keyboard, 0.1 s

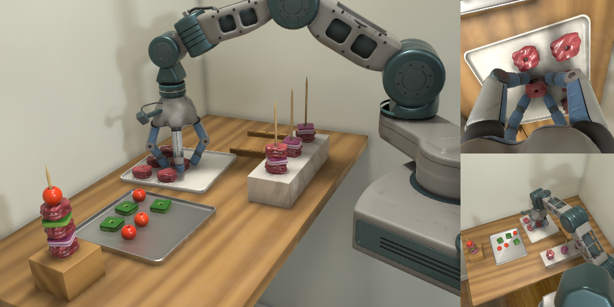R -145 481 1076, 0 100 0, -12 0 99, 46, tips 0 -32 157, 33 0 158, 0 32 157, -33 0 158. Base. Camera 507, -2 40 92, 100 5 0

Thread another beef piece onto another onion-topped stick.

> x9
